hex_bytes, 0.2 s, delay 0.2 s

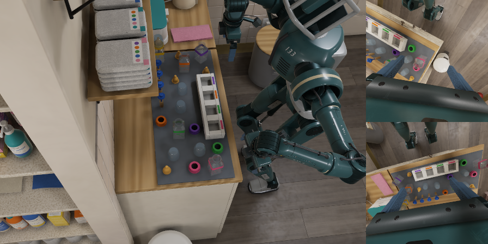R 184 1062 984, 0 100 0, 9 0 -100, 110. L 248 1179 591, -8 95 29, 30 30 -91, 110. Base. Camera 2290, 1 85 52, 100 -1 0

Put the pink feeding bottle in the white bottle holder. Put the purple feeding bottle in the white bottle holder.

80080080080080080000077676989684283A824000800800800
